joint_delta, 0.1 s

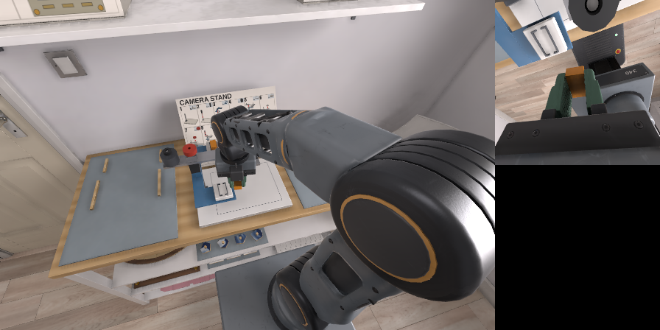R joints -17 -7 127 -1 60 27, 353 85 267, 0 -1 -100, -17 -99 1, 21. Torso joints 494. Base. Head -15 50. Camera 14 147 738, 62 -17 -76, -26 -97 0

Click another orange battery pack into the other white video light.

R469584470504442474479 E500500
